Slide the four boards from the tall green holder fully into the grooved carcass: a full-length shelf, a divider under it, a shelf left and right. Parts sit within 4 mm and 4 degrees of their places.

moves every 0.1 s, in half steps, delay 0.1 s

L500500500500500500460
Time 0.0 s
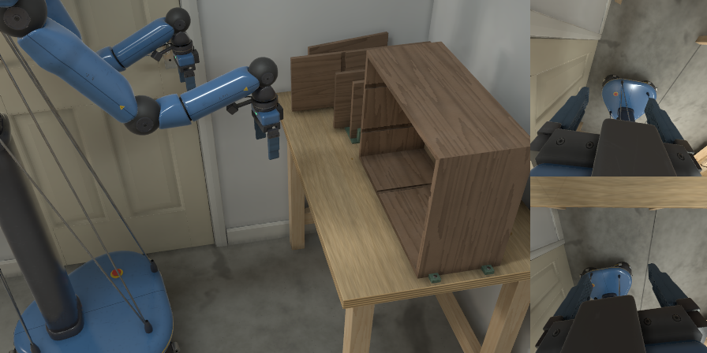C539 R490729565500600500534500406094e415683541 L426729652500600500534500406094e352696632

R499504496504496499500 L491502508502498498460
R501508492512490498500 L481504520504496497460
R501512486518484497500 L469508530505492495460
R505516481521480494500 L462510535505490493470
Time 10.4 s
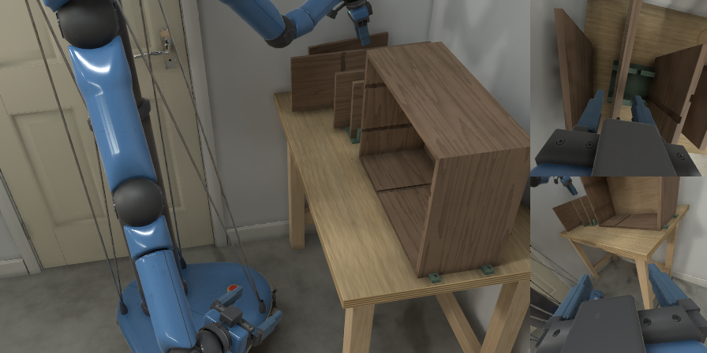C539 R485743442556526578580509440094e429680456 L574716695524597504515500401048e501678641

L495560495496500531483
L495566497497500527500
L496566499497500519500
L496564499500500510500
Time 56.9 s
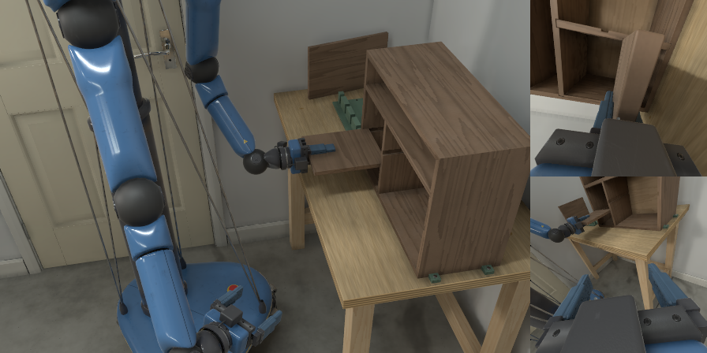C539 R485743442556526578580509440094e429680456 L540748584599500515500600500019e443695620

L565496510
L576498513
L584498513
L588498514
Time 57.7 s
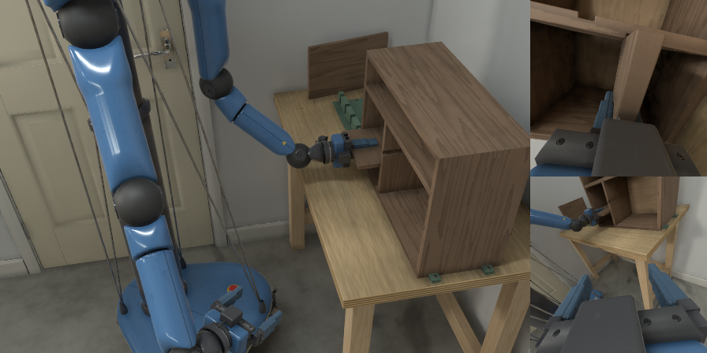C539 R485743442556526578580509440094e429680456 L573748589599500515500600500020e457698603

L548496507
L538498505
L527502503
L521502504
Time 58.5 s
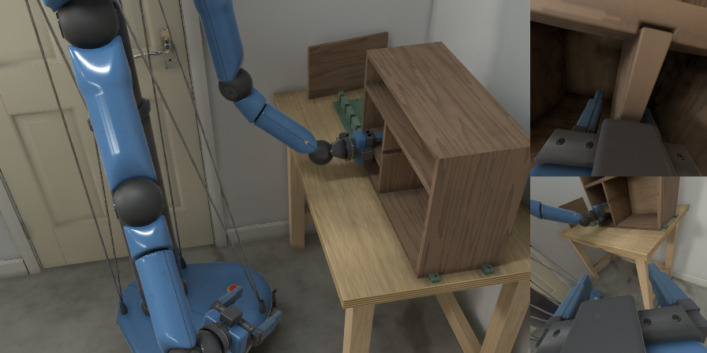C539 R485743442556526578580509440094e429680455 L587748591599500515500600500048e469698599

hold
hold
R509496502493494497500 L475500496
R515494503488486492500 L444500492
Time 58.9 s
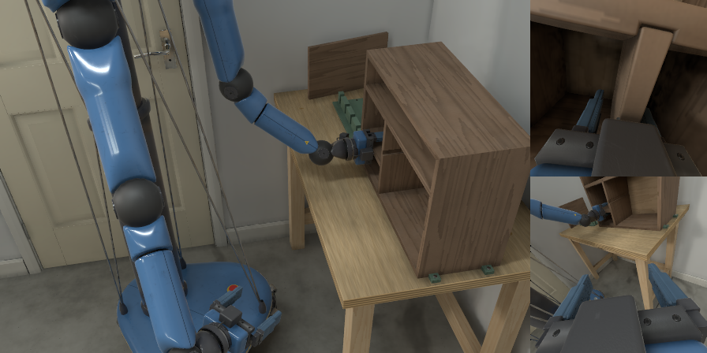C539 R485743442556526578580509440094e429680455 L587748591599500515500600500048e470697599

R517494505484482491500 L419502489500500500500
R517492503484482489500 L406498487500498498500
R515494503486484490500 L406496495496494499500
R512494500488488492500 L415492512492486499500
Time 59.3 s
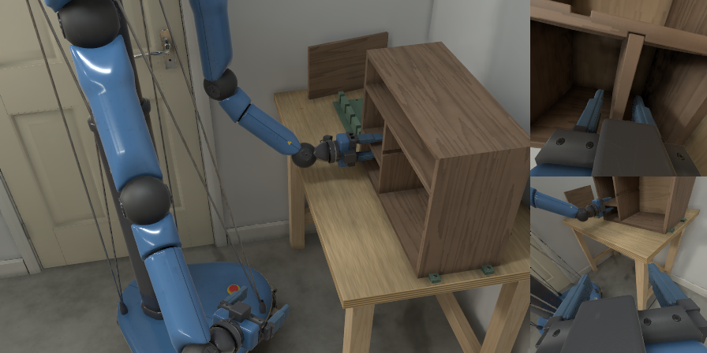C539 R489742443549531582586497450094e433678454 L572748589599500516500600500048e456698603

L441490531488478500500
L464490545484472501500
L478488555482468501500
L480488559482468501500
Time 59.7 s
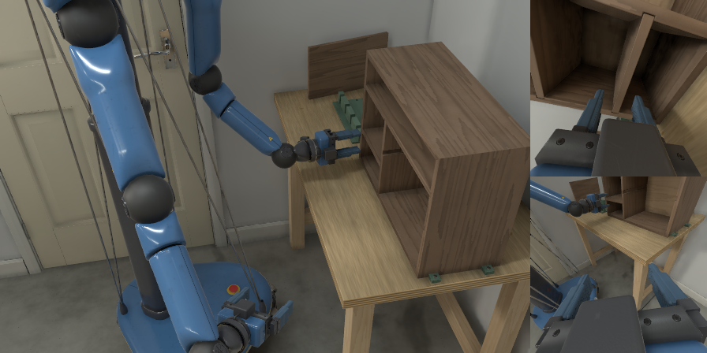C539 R490741443545533583589491455094e435677454 L558746595595502530500600491048e447697609

R500500500 L483482560482468501500
L483478564482468503529
L484478570480468504500
L489478571480470504500
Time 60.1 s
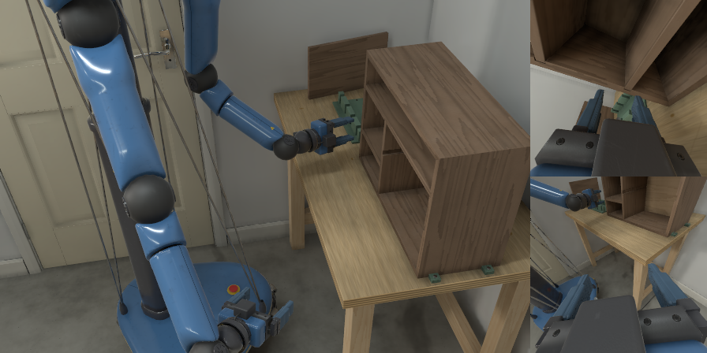C539 R490741443545533583589492455094e435677454 L554743608585510552502597477048e443696611

L492478577480470504500
L494480580479470506500
L497480584479470506500
L498478588478472504500
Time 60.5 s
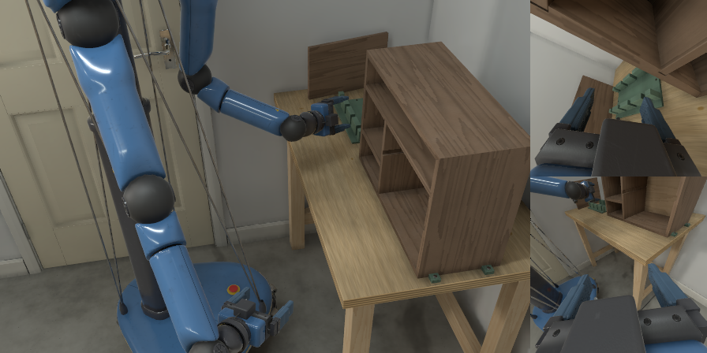C539 R490741443545533583589492455094e435677454 L552738625571522567506593463077e439696608

L496474590478470504500
L496472590480470504500
L494472589481470506500
L492474587479472506500
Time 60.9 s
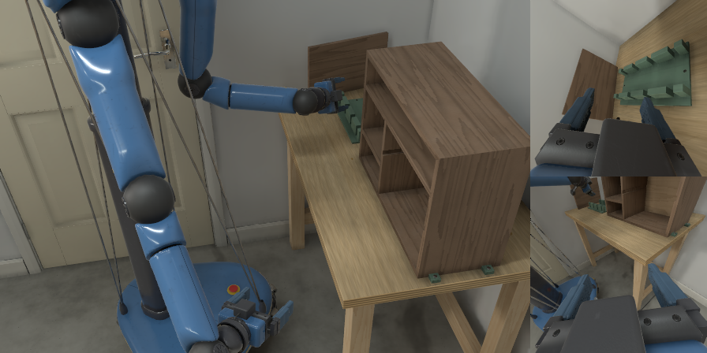C539 R490741443546533583589492455094e435677454 L551733644554536576512586450077e441696603

L488476588477472506500
L482476589477472506500
L474476590475474507500
L468476591474478505500
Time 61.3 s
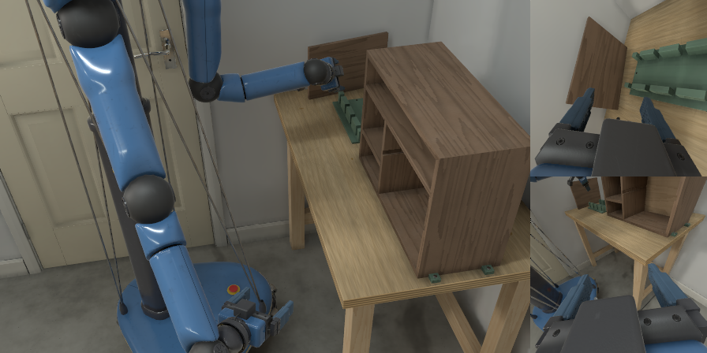C539 R490741443545533583589492455094e435677454 L548728664536552578520577439077e449698600

L462476590476482502500
L458476583480486502500
L460476570484488501500
L468480557487492498500
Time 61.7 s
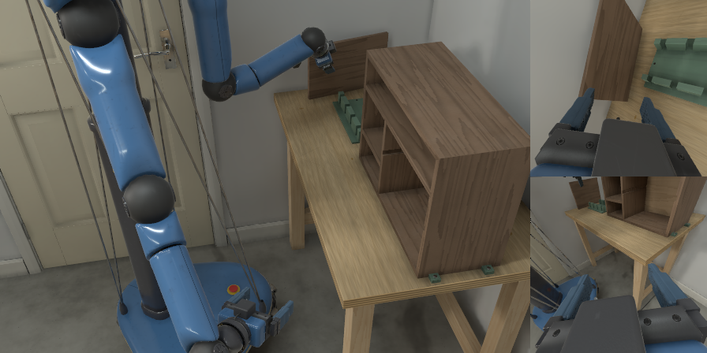C539 R490741443545533583589492455094e435677454 L540723683524566571527565429077e458698602

L481486532494496499500
L494494509498498500500
hold
L500500500
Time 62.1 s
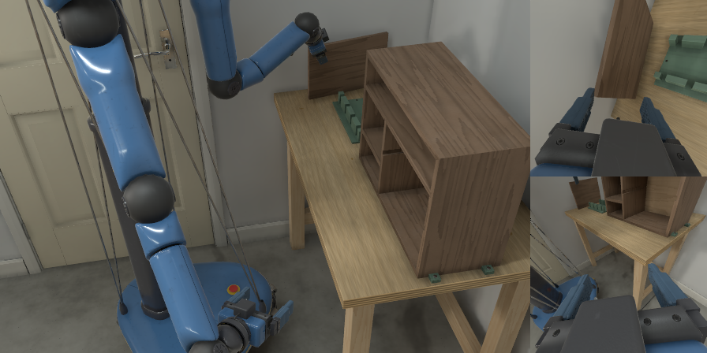C539 R490741443545533583589492455094e435677454 L536720691522571567530561426077e461698604

B500500499
B500504490
B501511473
B502519455
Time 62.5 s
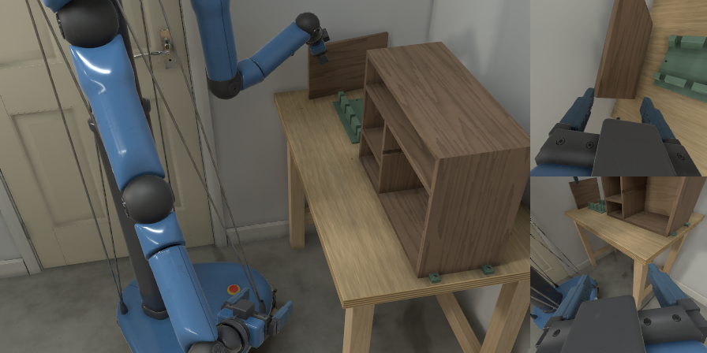C539 R489741442546533582588492454094e434677454 L537720690523570567530561426077e462698604

R503498504498500500500 B503524444
B504526440
B503524444
B502519454
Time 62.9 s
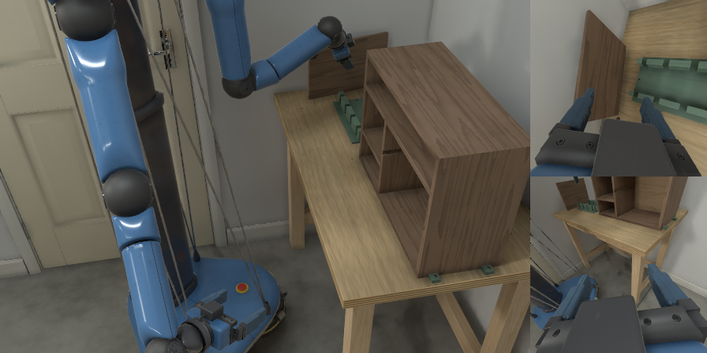C539 R475741440559534574580491441094e422678461 L561720677533570563518561423077e473698604

B502511470
B501504488
hold
hold
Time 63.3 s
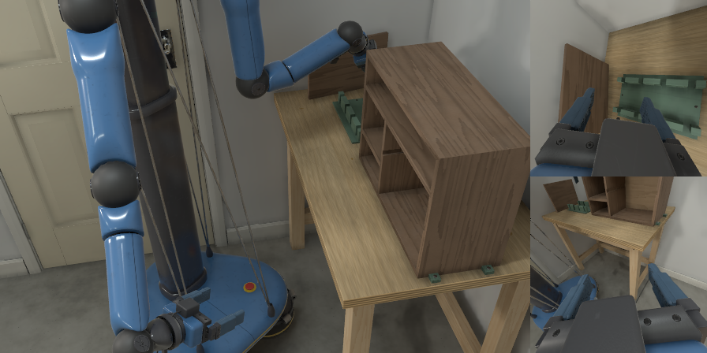C539 R467741440565534568574491433094e415678466 L576720668539571559510561421077e481698603

hold
hold
hold
hold
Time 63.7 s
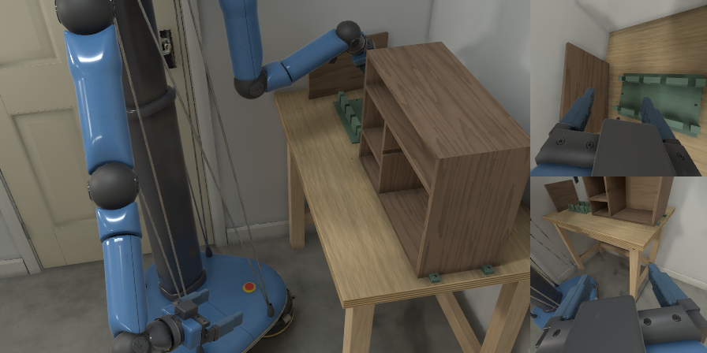C539 R466741440565534568574491433094e415678466 L574720667539570560510561421077e480698603

hold
R498500498
hold
L499500506498498500500
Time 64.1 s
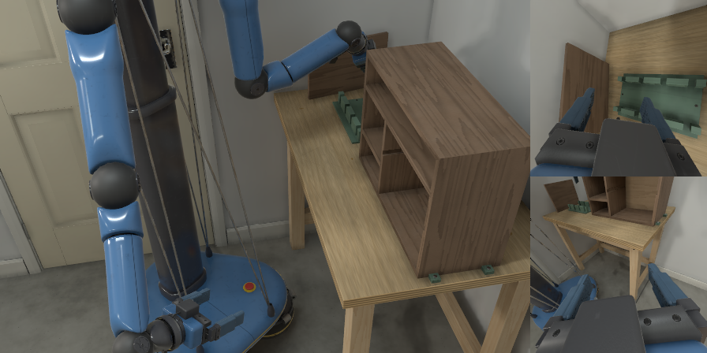C539 R467741440565534568574491433094e415678466 L575720668539570560510561421077e480698603

L499498527492496501500
L499496549484492501500
L498494565478488502500
L496494576474486503500
